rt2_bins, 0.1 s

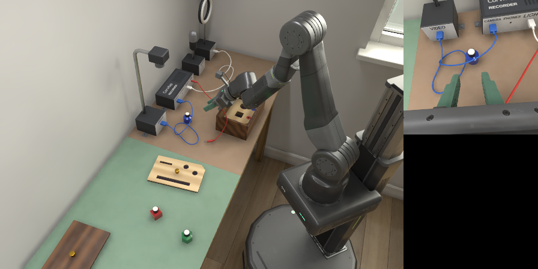R 305 -492 133, 50 -46 -73, -72 -69 -6, 34. Base. Camera 756 493 1133, -26 -62 -74, -92 39 0

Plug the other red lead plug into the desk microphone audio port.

0 133 145 123 129 134 133 177 128 128 128
